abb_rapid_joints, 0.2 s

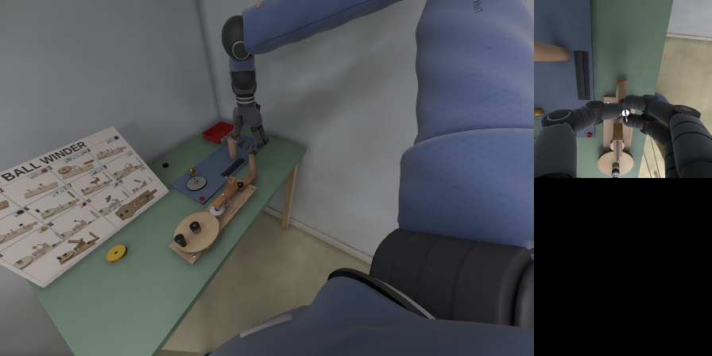R joints 132 39 -129 116 -68 27 -53, 671 -243 161, -7 1 -100, -84 -54 5, 3, tips 0 -14 158, 15 10 160, -15 11 160. Torso joints 589. Base. Camera 128 -42 577, 63 -32 -70, -45 -89 0
MoveAbsJ [131.6,39.1,-128.7,116.0,-68.1,27.2,-52.5], vmax, fine, tool0;
g_MoveTo 2.6;
Set_thumb [0.0,-14.4,158.0];
Set_index [15.2,10.3,159.8];
Set_middle [-15.2,11.1,160.2];
Set_torso [588.7];
Set_base [0.0,0.0,0.0];

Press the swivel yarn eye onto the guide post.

MoveAbsJ [131.5,39.2,-128.7,116.1,-68.1,27.1,-52.4], vmax, fine, tool0;
g_MoveTo 0.1;
Set_thumb [0.0,-12.0,157.0];
Set_index [15.2,8.7,158.9];
Set_middle [-15.2,8.5,159.1];
